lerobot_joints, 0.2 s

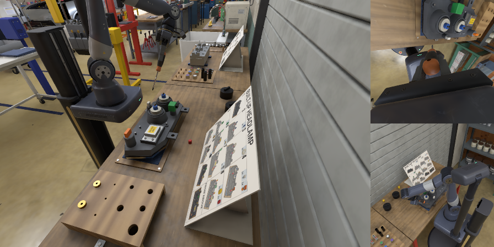R joints -41 19 93 -16 97 22, 314 143 1126, -18 -51 -84, 40 -82 41, 32. Torso joints 561. Base. Camera 649 -701 1417, -20 76 -63, 97 23 -3
{"j1.pos": -41.2, "j2.pos": 19.1, "j3.pos": 93.4, "j4.pos": -15.6, "j5.pos": 96.6, "j6.pos": 22.1, "grip.pos": 29, "t1.pos": 561.1, "forward.pos": 0.0, "left.pos": 0.0, "turn_left.pos": 0.0}

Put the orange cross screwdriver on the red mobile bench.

{"j1.pos": -46.0, "j2.pos": 29.9, "j3.pos": 87.4, "j4.pos": -14.5, "j5.pos": 97.0, "j6.pos": 6.5, "grip.pos": 0, "t1.pos": 561.1, "forward.pos": 0.1, "left.pos": 0.2, "turn_left.pos": 0.0}
